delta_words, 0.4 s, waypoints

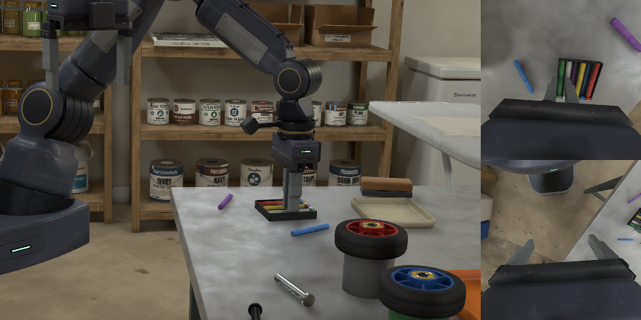R -217 165 1172, 0 100 0, 73 0 69, 110. L 106 401 1368, 0 100 0, -29 0 96, 14. Camera 430, 1 23 97, 100 -4 0

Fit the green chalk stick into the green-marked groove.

R right 0 tipaway 0 L left 14 up 38 tipaway 0 open 68
